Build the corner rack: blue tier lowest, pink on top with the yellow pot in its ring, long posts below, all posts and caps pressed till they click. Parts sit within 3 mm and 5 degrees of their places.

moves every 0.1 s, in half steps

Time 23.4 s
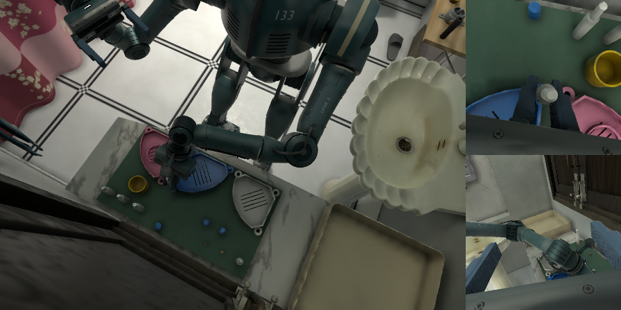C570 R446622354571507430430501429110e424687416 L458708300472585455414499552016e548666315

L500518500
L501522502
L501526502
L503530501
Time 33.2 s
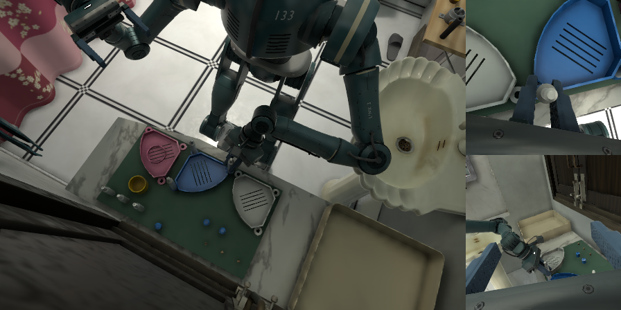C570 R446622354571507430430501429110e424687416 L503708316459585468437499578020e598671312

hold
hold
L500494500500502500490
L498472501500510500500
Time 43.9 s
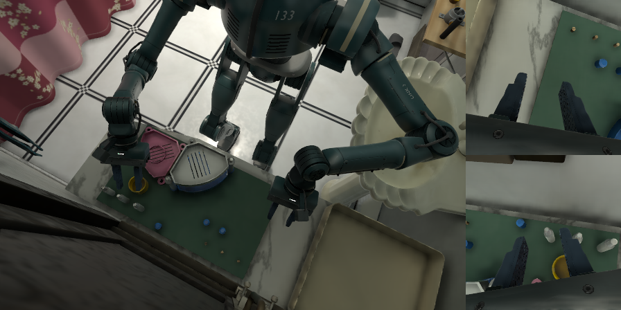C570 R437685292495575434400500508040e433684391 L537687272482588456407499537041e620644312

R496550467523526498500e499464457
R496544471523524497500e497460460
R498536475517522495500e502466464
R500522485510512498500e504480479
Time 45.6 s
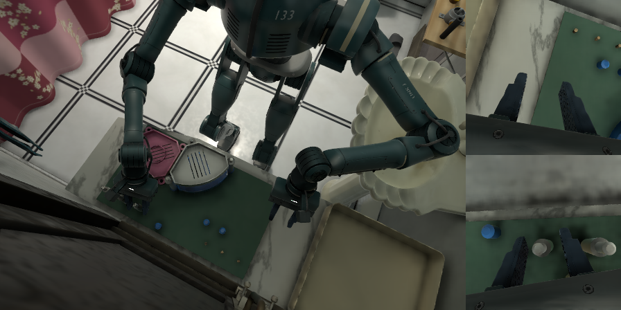C570 R435714282486586451404501529040e434676383 L538688271482588456407500537041e621643313

hold
hold
R500498500500500500460
R500500500
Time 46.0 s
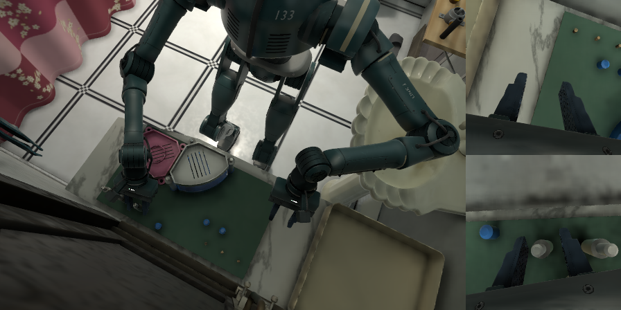C570 R435715282486586451404501528039e433676383 L538688271482588456407499537041e621643313

hold
hold
hold
hold
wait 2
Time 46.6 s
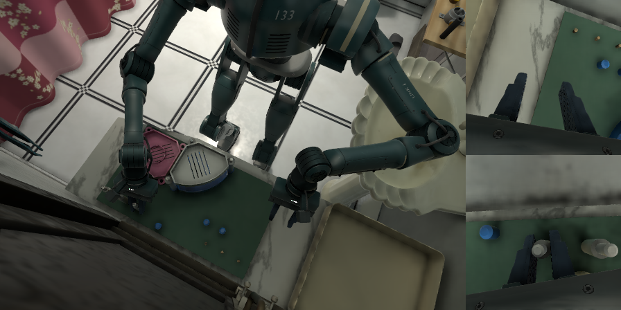C570 R435715282486586451404500529017e434676383 L538688271482588456407500537041e621643313

R500476500
R505450502
R525432507500496500500
R548430514500490500500
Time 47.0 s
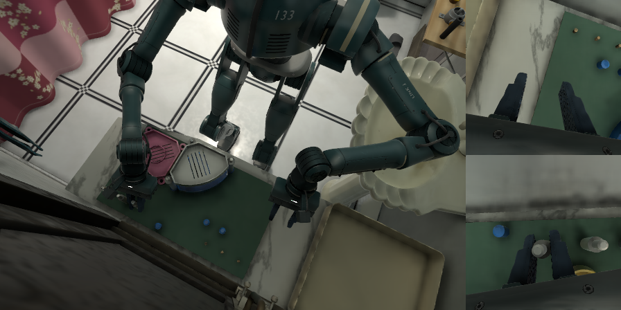C570 R436708282486586451404501528017e432674382 L538688271482588456407500537041e621643313

R563424518500488500500
R571424521502488499500
R579426524502488499500
R580434528500488500500
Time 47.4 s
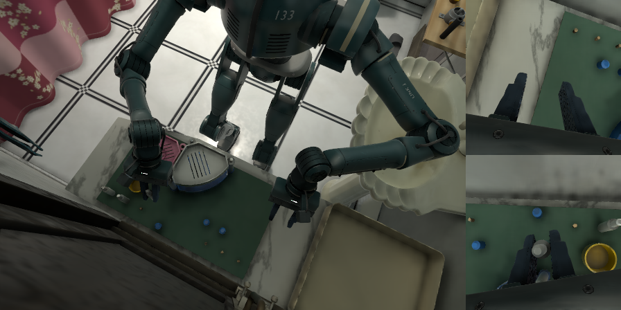C570 R450691286491586450402501520017e432671379 L538688271482588456407500537041e621643313

R585452535500490500500e508488483
R589468544500492500500e502482486
R592486551502494499500e497480488
R591498554502494499500e499480487
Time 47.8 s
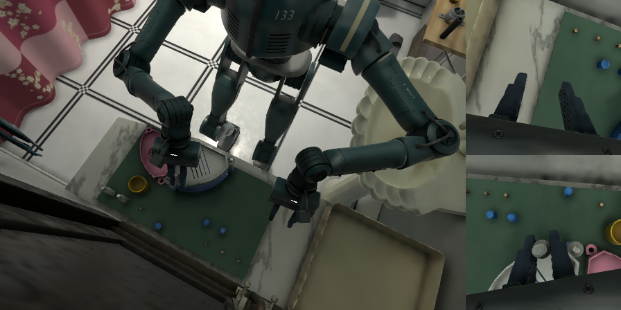C570 R472681296494586449401501512017e433667376 L538688271482588456407500537041e621644313

R592506556502494499500e500474485
R592508556500492500500e507476482
R594510555500488500500e514480478
R593512553502482499500e518484477
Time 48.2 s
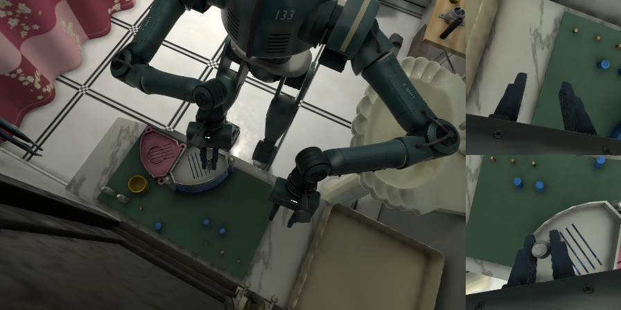C570 R493682308497586449400500506017e434662372 L538688271482588456407500537041e621643313

R574512544502480499500e519494483
R556510532502482499500
R531504515
R511502504
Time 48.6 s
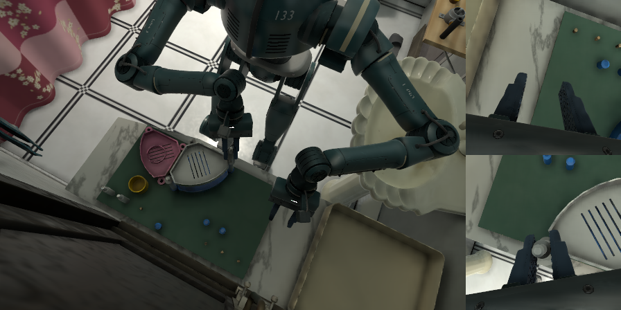C570 R505684315503586450400501494017e438662369 L538688271482588456407500537041e621644313

hold
hold
R499504498
R500510496497498499500
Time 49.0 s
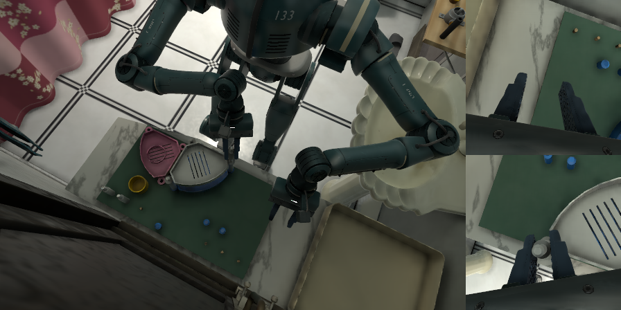C570 R505684315503586450400501494017e438662369 L538688271482588456407500537041e621644313

R500512496
R499512498
R500514500
R500516500
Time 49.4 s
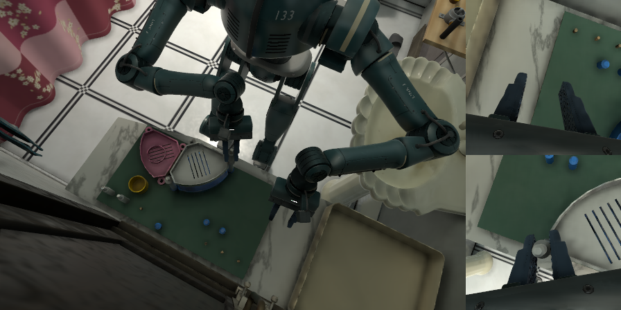C570 R505687314504586448400501493017e437664370 L538688271482588456407499537041e621644313

R500512500
hold
hold
R499508498
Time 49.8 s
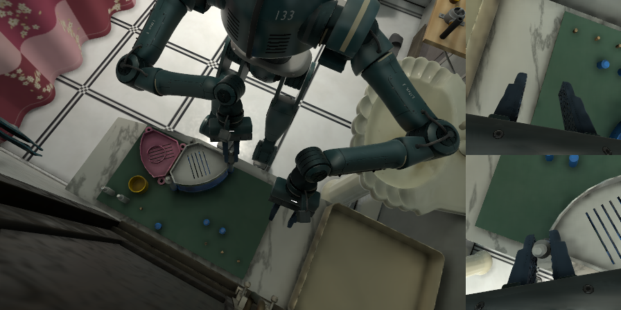C570 R505689314504586449400501494017e437664371 L538688271482588456407500537041e621644313

R499514498
R500516500
R500522500
R498526501
